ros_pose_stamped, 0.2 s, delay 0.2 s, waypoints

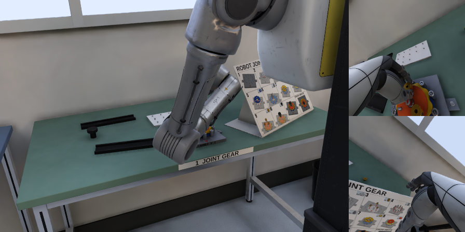R 559 -359 353, 0 0 -100, 100 0 0, 104, tips 9 -10 133, 25 112 135, 7 113 135, -11 113 131. L 530 115 72, 3 0 -100, -93 -37 -3, 14, tips 16 -36 134, 26 -66 135, 7 -67 135, -11 -47 61. Base. Camera -458 552 514, 88 -30 -37, -35 -94 -5
right_pose: {position: {x: 0.5595, y: -0.3589, z: 0.3534}, orientation: {x: -0.707, y: -0.707, z: 0.001, w: 0.001}}
right_gripper: {position: 0.1037}
right_thumb: {thumb_x: 0.0088, thumb_y: -0.0100, thumb_z: 0.1331}
right_index: {index_x: 0.0249, index_y: 0.1123, index_z: 0.1349}
right_middle: {middle_x: 0.0065, middle_y: 0.1127, middle_z: 0.1353}
right_ring: {ring_x: -0.0114, ring_y: 0.1131, ring_z: 0.1313}
left_pose: {position: {x: 0.5301, y: 0.1153, z: 0.0725}, orientation: {x: -0.828, y: 0.560, z: -0.013, w: 0.006}}
left_gripper: {position: 0.0142}
left_thumb: {thumb_x: 0.0162, thumb_y: -0.0363, thumb_z: 0.1337}
left_index: {index_x: 0.0259, index_y: -0.0659, index_z: 0.1347}
left_middle: {middle_x: 0.0065, middle_y: -0.0675, middle_z: 0.1345}
left_ring: {ring_x: -0.0110, ring_y: -0.0466, ring_z: 0.0606}
base: {forward: 0.0000, left: 0.0000, turn_left: 0.000}

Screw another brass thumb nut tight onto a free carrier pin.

right_pose: {position: {x: 0.5594, y: -0.3597, z: 0.3532}, orientation: {x: -0.707, y: -0.707, z: 0.001, w: 0.000}}
right_thumb: {thumb_x: 0.0088, thumb_y: -0.0099, thumb_z: 0.1331}
right_index: {index_x: 0.0249, index_y: 0.1122, index_z: 0.1349}
right_ring: {ring_x: -0.0114, ring_y: 0.1131, ring_z: 0.1314}
left_pose: {position: {x: 0.5301, y: 0.1151, z: 0.0709}, orientation: {x: -0.748, y: 0.663, z: -0.013, w: 0.005}}
left_gripper: {position: 0.0000}
left_thumb: {thumb_x: 0.0142, thumb_y: -0.0546, thumb_z: 0.1273}
left_index: {index_x: 0.0239, index_y: -0.0571, index_z: 0.1318}
left_middle: {middle_x: 0.0066, middle_y: -0.0577, middle_z: 0.1307}
base: {forward: 0.0001, left: 0.0003, turn_left: 0.000}
